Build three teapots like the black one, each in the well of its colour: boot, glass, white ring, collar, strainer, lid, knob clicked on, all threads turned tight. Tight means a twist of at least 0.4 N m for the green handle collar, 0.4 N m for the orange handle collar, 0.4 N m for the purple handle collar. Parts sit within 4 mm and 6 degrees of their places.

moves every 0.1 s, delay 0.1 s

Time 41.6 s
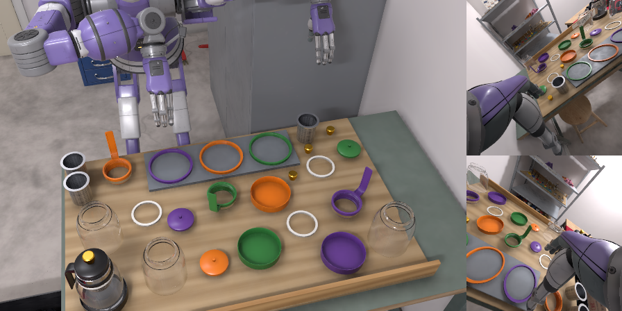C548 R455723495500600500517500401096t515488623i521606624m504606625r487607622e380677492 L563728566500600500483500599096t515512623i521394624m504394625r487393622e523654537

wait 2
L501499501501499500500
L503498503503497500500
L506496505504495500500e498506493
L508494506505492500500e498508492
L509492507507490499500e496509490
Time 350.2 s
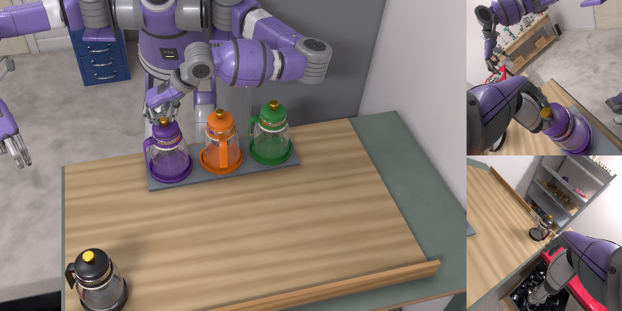C548 R369718452499600500555500416087t515496625i524597626m506598625r490540566e327689537 L454726487500600500600500505020t516471624i523435626m506436625r490459560e548692504

L500501500r500499499
L499503500r500499499e500497500
L499503500t499493498
L500502500r500500499
hold
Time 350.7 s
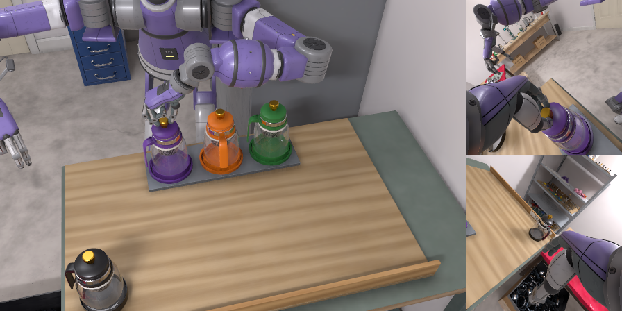C548 R369718452499600500555500416087t515496625i524597626m506598625r490540566e327689537 L453727487500600500600500505020t515471624i524436625m506436625r490458558e548691504

Lm500504498
Lt501493498
hold
Lt500495499m500503499
Lt500498500i500501500m500501500
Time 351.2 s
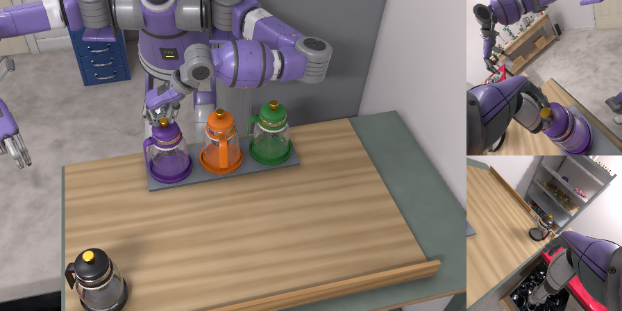C548 R369718452499600500555500416087t515496625i524597626m506598625r490540566e327689537 L453728487500600500600500505020t515471624i524436625m506436625r490458557e548692504

Lt500501500i500499500m500499500
Lt500501500i500498500m500499500
Lt500502500i500498500m500498500
Lt500502500i500497500m500497500
Lt500505500i500494500m500494500r500501501
Lt500507500i500493500m500493500r500501505
Lr500501505
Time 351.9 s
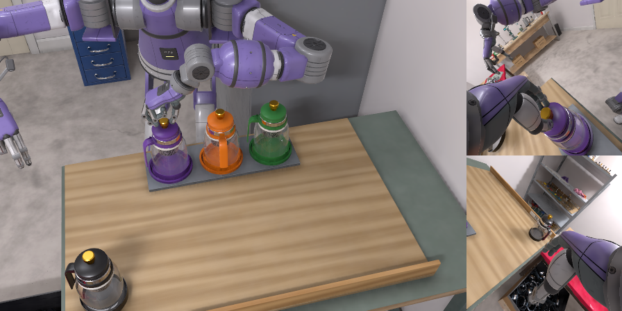C548 R369718452499600500555500416087t515496625i524597626m506598625r490540566e327689537 L453728487500600500600500505029t515475624i524431625m506431625r490458557e548692504

Lr500501506
Li500499500r500501504
hold
L500498500r500500501
L500489500r500500501
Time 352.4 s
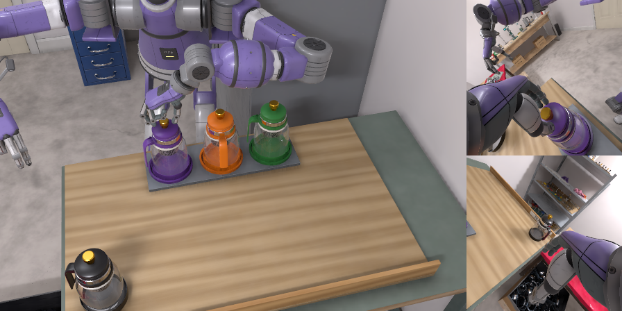C548 R369718452499600500555500416087t515496625i524597626m506598625r490540566e327689537 L453728487500600500600500505039t515480624i524426625m506426625r490460565e548692504

L504479499500499500500
L519477492500496500500
L535481484500492500500
L545490479500489500500
L548497478500487500500
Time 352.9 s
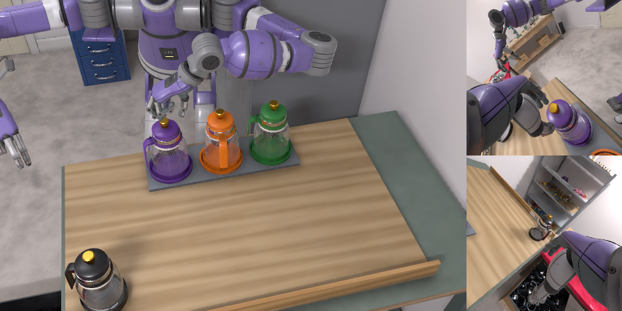C548 R369718452499600500555500416087t515496625i524597626m506598625r490540566e327689537 L459719485500600500600500510039t515480624i524426625m506426625r490460566e553689509

L549500477500486500500e524500532
L550501477500486500500
L549501478500485500500
L548501477500484499500
L549500477500485499500
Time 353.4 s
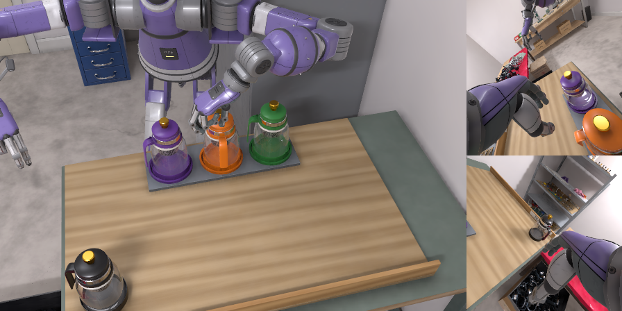C548 R369718452499600500555500416087t515496625i524597626m506598625r490540566e327689537 L488718472499600500593501537039t515480624i524426625m506426625r490460566e565690525

L549500477500485499500
L549501477500484500500
L549501478500485500500
L550500477500486499500
L549500477499486499500e502497504
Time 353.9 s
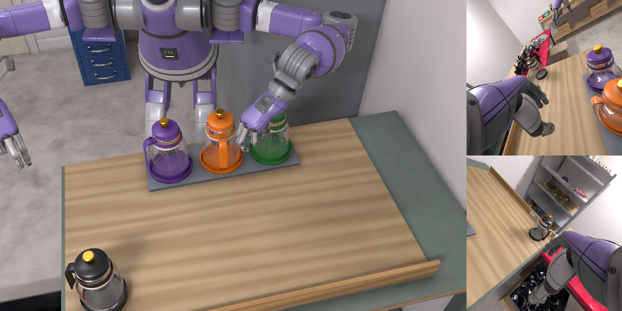C548 R369718452499600500555500416087t515496625i524597626m506598625r490540566e327689537 L513718460499600500580501560039t515480624i524426625m506426625r490460566e569690534

L547501478499487499500e501497502
L546500479500489499500e499498498
L536500483500492500500
L526500488499494500500
L513501494
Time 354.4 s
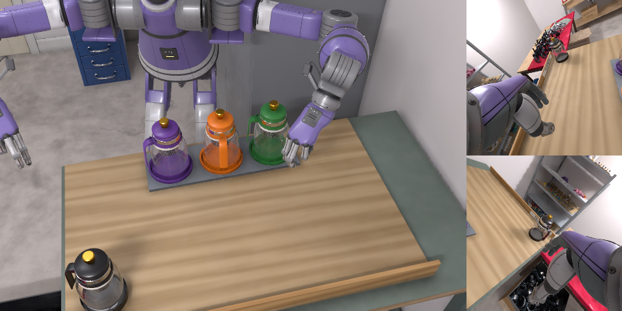C548 R369718452499600500555500416087t515496625i524597626m506598625r490540566e327689537 L539718448499600500564500577039t515480624i524426625m506426625r490460566e569690535

L504500498500499499500
hold
hold
hold
hold
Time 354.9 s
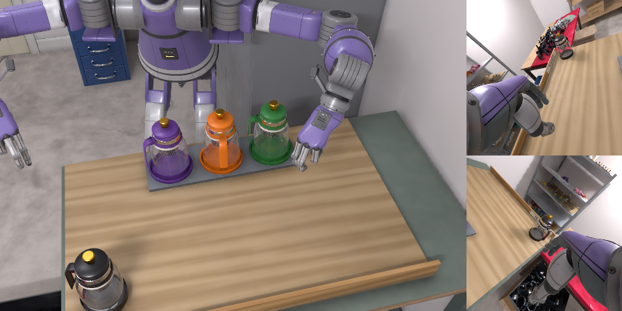C548 R369718452499600500555500416087t515496625i524597626m506598625r490540566e327689537 L544719446500600500560500580039t515480624i524426625m506426625r490460566e569690534

hold
hold
hold
hold
hold
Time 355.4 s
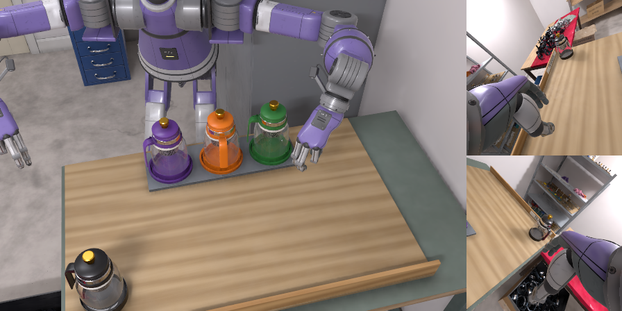C548 R369718452499600500555500416087t515496625i524597626m506598625r490540566e327689537 L544719446500600500560500580039t515480624i524426625m506426625r490460566e569690534

hold
hold
hold
hold
hold
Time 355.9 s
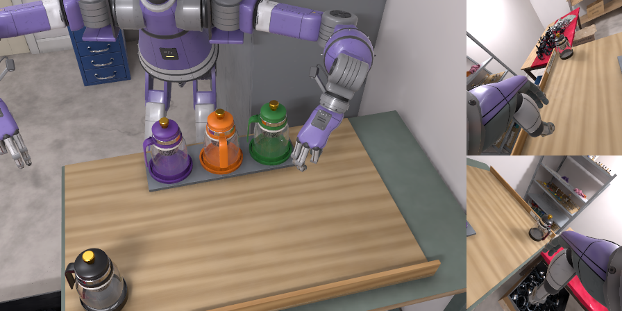C548 R369718452499600500555500416087t515496625i524597626m506598625r490540566e327689537 L544719446500600500560500580039t515480624i524426625m506426625r490460566e569690534

done
